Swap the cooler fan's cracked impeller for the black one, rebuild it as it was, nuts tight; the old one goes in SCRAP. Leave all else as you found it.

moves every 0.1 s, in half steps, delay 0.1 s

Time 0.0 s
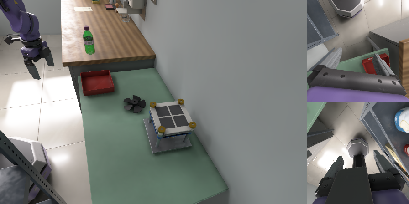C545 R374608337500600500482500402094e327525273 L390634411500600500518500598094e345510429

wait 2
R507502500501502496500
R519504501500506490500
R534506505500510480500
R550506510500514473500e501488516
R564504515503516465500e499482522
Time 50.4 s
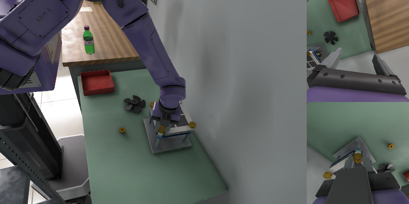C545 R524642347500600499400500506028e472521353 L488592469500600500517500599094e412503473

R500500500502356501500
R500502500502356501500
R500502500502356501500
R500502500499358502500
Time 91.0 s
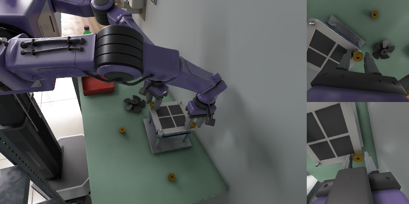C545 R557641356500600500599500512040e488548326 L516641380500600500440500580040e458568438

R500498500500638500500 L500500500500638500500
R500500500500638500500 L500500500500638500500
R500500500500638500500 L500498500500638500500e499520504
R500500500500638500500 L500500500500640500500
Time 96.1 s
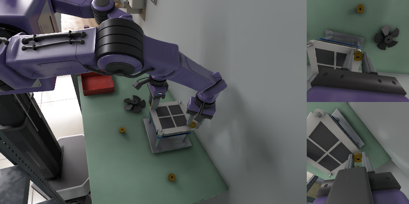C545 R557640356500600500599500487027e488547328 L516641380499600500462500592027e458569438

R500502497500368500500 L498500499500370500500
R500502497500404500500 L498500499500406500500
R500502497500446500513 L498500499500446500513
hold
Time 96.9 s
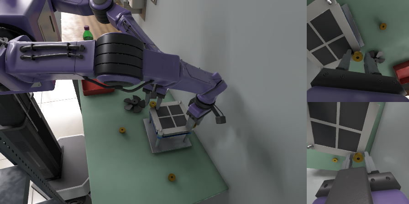C545 R557641355500600500577500563040e489550323 L516641380500600499406500535040e457565436

R500500500500586500500 L500500500500586500500
R500500500500620500500 L500500500500620500500e502522511
R499498502500634500500 L499500502500634500500
R499498502498638499500 L499500502500638500500
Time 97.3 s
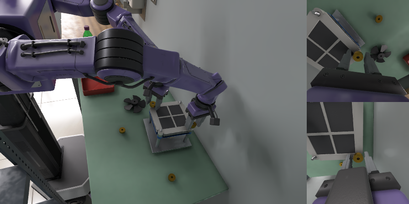C545 R557641355500600500595500531040e488549325 L516641380500600500426500567040e457567437

R499498502500638500500 L499500502500638500500e500518507
R500500500500638500500 L500500500500638500500
R501500498500638500500 L500500500500638500500
R500500500500638500500e499488529 L502500501500638500500e501518506
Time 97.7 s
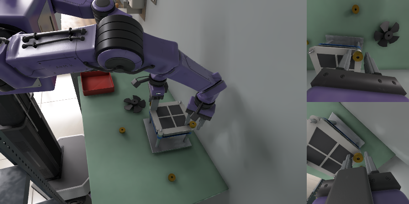C545 R557641356500600500589500455040e488546330 L516641380499600500494500600040e458570438

R500498500500638500500 L500500500500638500500
R500498500500638500500 L499500502500638500500
R500498500500638500500 L500500500500640500500e498518503
R500500500500640500500 L500500500500640500500
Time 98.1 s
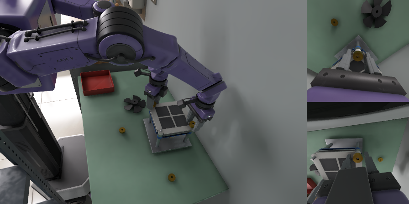C545 R557641356500600500531500405040e488544336 L516641380499600500566500575040e458573438

R500500500500640500500 L500500500500640500500
R499500502500638500500 L500500500500638500500e498516503
R500498500500638500500 L500500500500638500500
R500498500500638500500 L500500500500638500500
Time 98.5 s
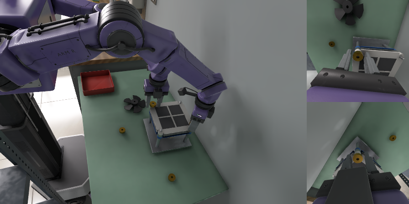C545 R557641356499600500455500411040e487543341 L516641380500600501600500506040e458575439

R500500500501638498500 L500500500500638500500e496516505
R500500500501638498500 L500500500500638500500
R500500500500632500500 L500500500500632500500
R500500500500596500500 L500500500500596500500
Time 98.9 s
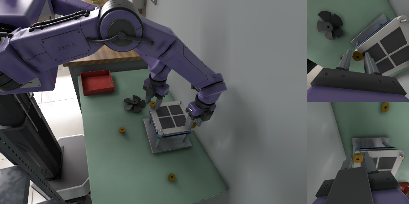C545 R557641356500600500408500460040e486542347 L516641380500600501581501441040e457578439

hold
L500500500500520500500
R500500500500504500460 L500500500500504500460
hold
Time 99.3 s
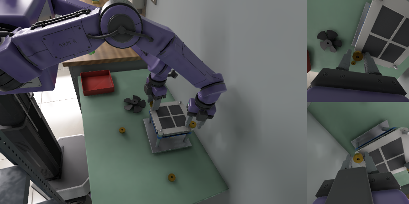C545 R557641356500600501401500510040e485543350 L516641380500600501541501409040e457578439

hold
hold
R500498500500492500500 L500498500498494499500
R500498500500456500500 L500498500498458499500e502502504
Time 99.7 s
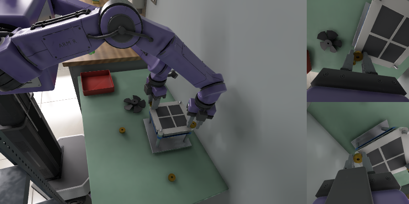C545 R557641356500600501401500511027e486543350 L516641380500600501541501409027e457578439

R500498500500416500500 L500498500500416500500
R500498500500382500500 L500498500500382500500
R500498500500368500500 L500498500500368500500e499490502
R499498502500364500500 L500498500500364500500
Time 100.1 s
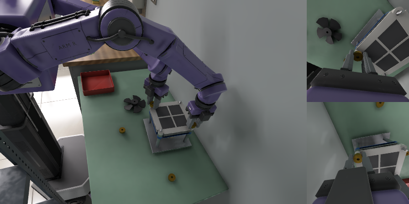C545 R557641356500600500406500465027e486543347 L516641380500600501577501436027e457578439

R499498502500364500500 L500498500500364500500
R497498500500364500500 L500498500500362500500e500488500
R497498500500364500500 L500498500501362498500
R497498500500364500500 L500498500501362498500
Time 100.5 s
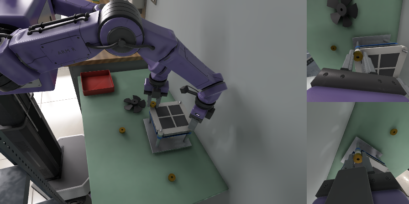C545 R558641356500600500448500414027e487543342 L516641380499600500600501498027e458575439

R497498500500362500500 L500498500501364498500e499488502
R498498499500362500500 L500498500500364500500
R498498499498362499500 L500498500500362500500
R498498499498364499500e506512462 L500498500500362500500
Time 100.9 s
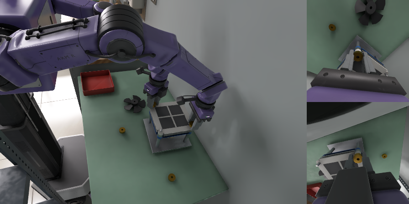C545 R558641356500600500523500403027e487543337 L516641380499600500573501569027e458574439

R497498498498364499500 L500498500501362498500
R497498498498364499500 L500498500500364500500e501482496
R497498498498362499500 L500498500500364500500
R500500497500362500500 L500498500500364500500e501486496
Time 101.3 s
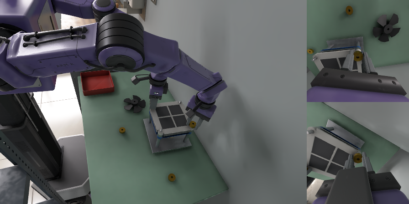C545 R557641356500600500589500455027e488545331 L516641380499600499494501600027e458570438

R500500497500362500500 L500498500500362500500
R500500497500364500500 L500498500500362500500
R500498497498372499500 L500498500502370501500e496484492
R500496497498406499500 L500496500502406501500
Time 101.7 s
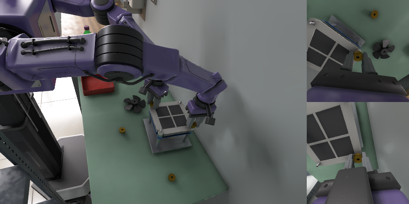C545 R557641356500600500595500531027e488548325 L516641380500600499426501567027e458567438

R500494497 L500494500500448500500
L498494499
hold
hold
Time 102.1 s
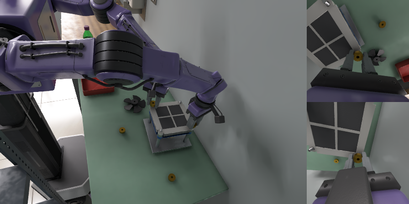C545 R557640356500600500581500559027e488549323 L516640380500600499409500541027e457565437

hold
R500480497500504500500 L500480500500506500500
R500464493500510500500 L501462506500514500500
R498456476500522500500 L501458526500534500500
R496466452498538499500 L501470553500554500500e511482560
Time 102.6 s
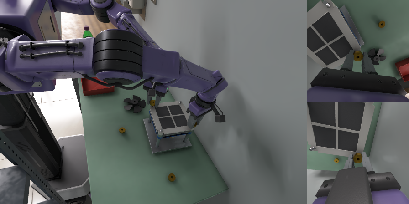C545 R557638356500600500581500558027e488548322 L516638380500600499410500543027e457564438

R493492428499554502500 L502500581500578500500e512496586
R494518411499566502500 L505526601500594500500e510514597
R494544401499574502500 L505550611502606501500e505530598
R492560400500578500500 L505564611502610501500e501544593
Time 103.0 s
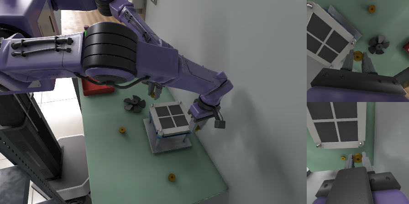C545 R557635346500600500594500535027e486545318 L516636391500600499432501573027e459562450

R491574404500580500500 L503574607502612501500
R491582411500580500500 L503580604500614500500e492560578
R493592422500580500500 L504586600500614500500e486564569
R494600434498578499500 L504590595500614500500e485568558
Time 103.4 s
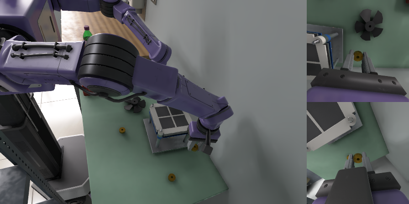C545 R556646330500600500600500491027e486548313 L517647408500600500488500599027e458570464

R496604448498574499500 L503594587500610500500e480566547
R498602462498570499500 L503596577500604500500e480566535
R499590474501562498500 L502590558501594498500
R498578486501550498500 L500580540501578498500
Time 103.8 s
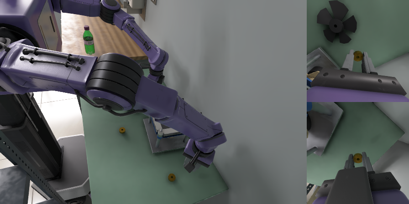C545 R555663320499600499587500450027e488558314 L518662423499600499548501587027e455581473

R499560494501532498500 L499564522501552498500
R498544499 L500548510
R500526500 L500530503500510500500
R500512500500502500513 L500514500500504500513
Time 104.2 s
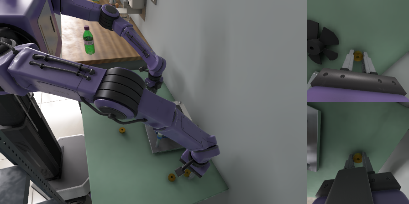C545 R555674318500600500573500432027e490567316 L518674428499600500576500565027e454588473

hold
hold
hold
hold
hold
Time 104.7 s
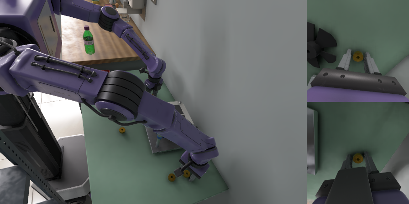C545 R555676318500600500572500431040e490568316 L518676428499600500577500564040e454589472

L500478500
L500458500e500480517
L500438500e499470524
L499430502e502464524
L500434500e499466522
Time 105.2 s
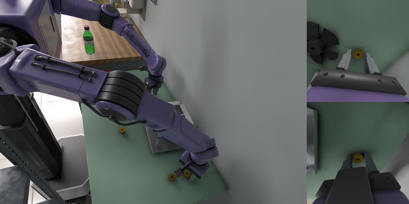C545 R555676318500600500572500431040e490568316 L518671428500600500577500564040e454586474

L499448502
L500468500
hold
hold
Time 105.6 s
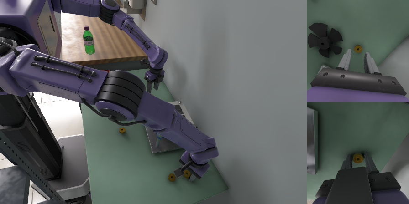C545 R555676318500600500572500431040e490568316 L518662428500600500577500564040e454581477

hold
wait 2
L501502498498500499500
L506504492496504495500
L512508487494508491500e500498500
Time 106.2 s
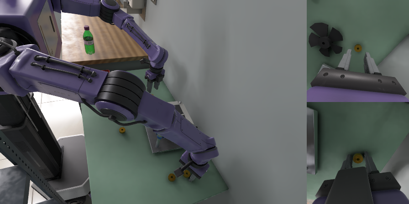C545 R555676318500600500572500431040e490568316 L518661428500600500577500564040e454581477

L518512479491512486500e500496500
L526516475487516481500e504494498
L531518468485522477500e500496500
L537518463483528470500e504496498
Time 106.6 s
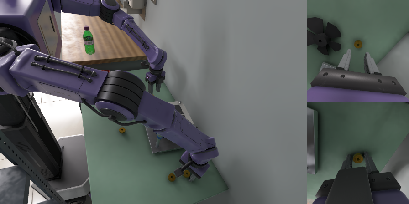C545 R555676319500600500572500431040e490568316 L521663425508600494581497559040e454581477

L544516458482532464500e500494500
L548514456481536459500e504494498
L550508452482542454500e500492500
L550502450481546449500e503494500
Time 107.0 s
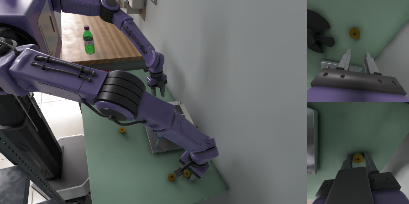C545 R555676318500600500572500431040e490568316 L527666419522596484588488546040e455580476

L548494448483550443500e499490502
L544486448482554437500e503492500
L536476447483556435500e502494501
L528470449483556433500e500490500
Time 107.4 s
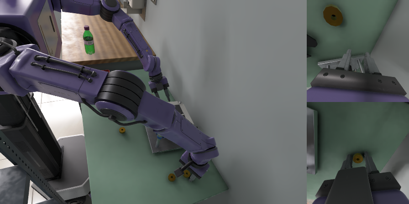C545 R555676318500600500572500431040e490568316 L535666411543584466590464524040e455579476

L517462450485556429500e503492500
L508454456486554428500e500488500
L495450459487552431500e501490498
L485446467485548432500e502496501
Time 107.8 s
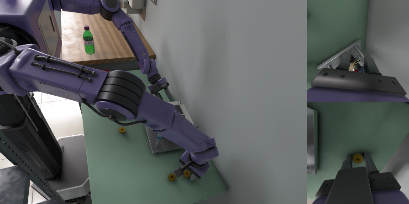C545 R555676318500600500572500431040e490568316 L539660402556560444574432501040e455577476

L473446473486544435500e502496501
L467444481483540438500e501492498
L464446488484536444500e501492498
L460450493484532448500e500496500
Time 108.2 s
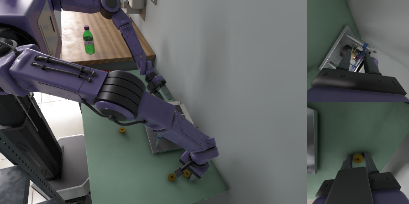C545 R555676318500600500572500431040e490568316 L535650397556531423538408491040e455576476

L461454499484526454500e502496497
L463458503485522459500e501496498
L468464506487518468500e501496498
L472470507489514474500e501496498
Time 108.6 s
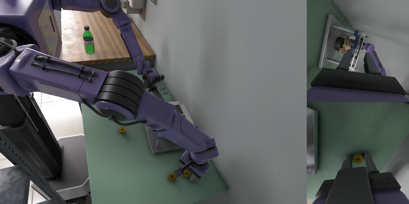C545 R555676319500600500572500431040e490568316 L530644397550513415515401494040e456575476

L480478507490510480500e499500502
L486484505493506485500e501502498
L492492504496504492500
hold
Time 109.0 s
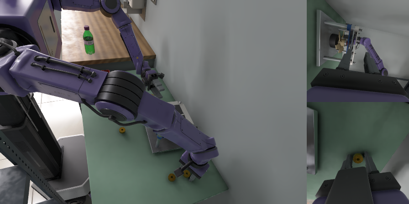C545 R555676318500600500572500431040e490568316 L526639398545501411501400499040e456574476

L497498500
hold
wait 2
L506518489500500500512
L511534478
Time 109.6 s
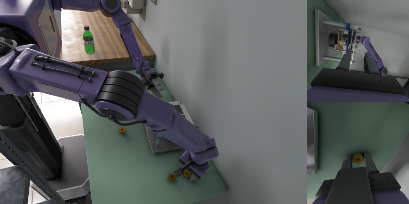C545 R555676318500600500572500431040e490568316 L525639398545500410500400500040e456574476

L518544459
L526538447
L530526435
L534512430500498500500
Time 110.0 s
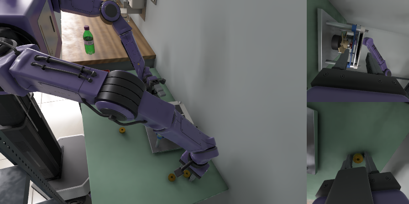C545 R555676319500600500572500431040e490568316 L529645392544500410500400500052e456581469

L535504429
L533500432
L528500441
L522498454
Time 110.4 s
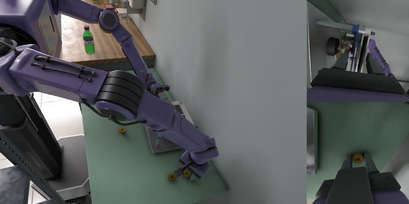C545 R555676318500600500572500431040e490568316 L534646380544500410500400500052e457587458

L513500472
hold
hold
L500500500500500500460
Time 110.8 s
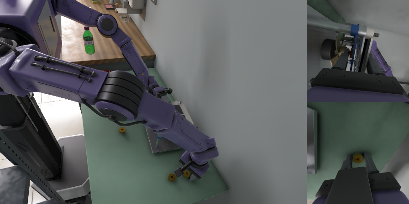C545 R555676318500600500572500431040e490568316 L537646376545500411500400500052e456590452

L500500500500500500460
L500500500500500500460
L500500500500500500464
hold
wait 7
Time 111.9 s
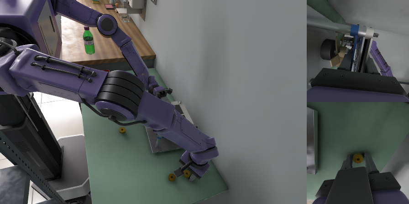C545 R555676318500600500572500431040e490568316 L537646376545500411500400500036e456590452

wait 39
L500494500
L500486500
hold
hold
hold
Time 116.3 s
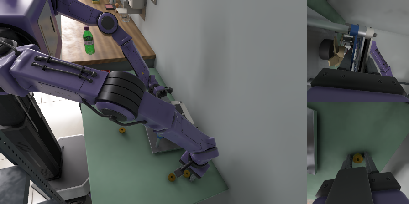C545 R555676318500600500572500431040e490568316 L537645375545501411500400499036e457588453

L499494502
hold
hold
hold
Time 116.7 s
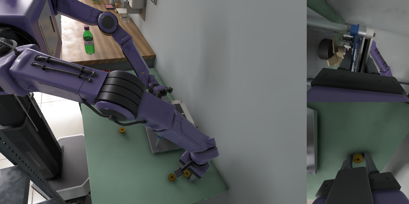C545 R555676318500600500572500431040e490568316 L537645376545501411500400500036e457588453

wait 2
R499480502500526500500 L498484499
R498460503500554500500 L500468500
R496438509500584500500 L500446500
R491428518500600500507e494428511 L498430503e511442533
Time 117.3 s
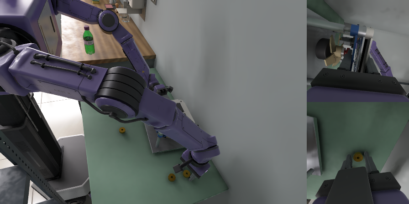C545 R555672319500600500560500420040e490566317 L537642375545501411500400499036e457586454

R486426532500608500500 L495416506
R484432543500610500500 L491412518
R479438552500612500500 L483428547498498499500
R477444558500612500500 L472454579498496499500
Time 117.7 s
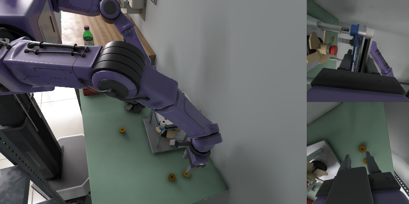C545 R554662323500600500512500401047e489553320 L537631376545501411500400499036e459575460

R475448564500614500500 L464478600498492499500
R476452567500612500500 L461490608498492499500e477468592
R477456568500612500500 L461496610497492500500
R477460568502612501500 L461498610498492499500
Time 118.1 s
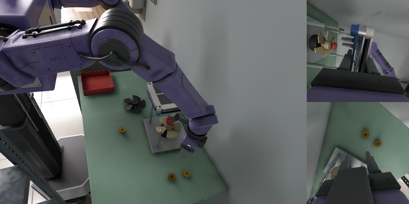C545 R550654333500600500450500413047e487543330 L531625390548501413500400499036e457566473

R475464571502612501500 L460500612498492499500
R472468571502614501500 L460500612498492499500
R473470574500612500500 L460500612498492499500
R473472574500612500500 L460500612498492499500
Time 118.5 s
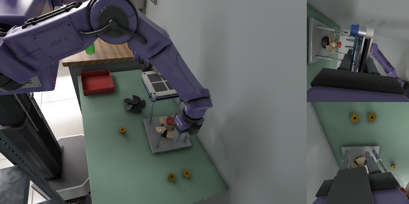C545 R546648344500600500408500460047e484536342 L525625408552500415500400500036e451562486

R473476574500612500500 L461500610500492500500e449484572
R473480574500612500500 L460500612499492502500e446486570
R474486573500608500500 L460500612499492502500e448490564
R476492569500602500500 L460500612498490499500
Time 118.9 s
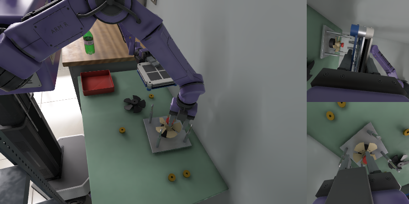C545 R541643358500600500405500530047e479532355 L518625428557501418500400499036e443558498

R480504557500586500500 L460502612498490499500
R485512541500568500500 L461502610498490499500
R491512523503544500500 L461502608500492500500
R494508511 L463500604500492500500
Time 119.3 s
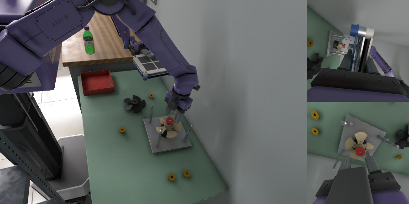C545 R538643366500600500427500568047e475533366 L512625444561500421500400500036e434556507

L463500597
L465500591498494499500
L471500580498494499500
L475502571497494500500
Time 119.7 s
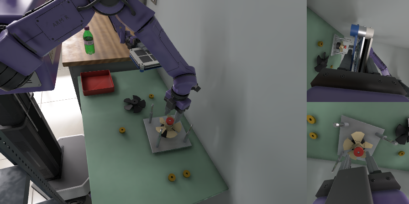C545 R537644368500600501434500575047e474533367 L505625462564500423500400500036e426554513

L479502559499494502500
L483500547
L489500529
hold
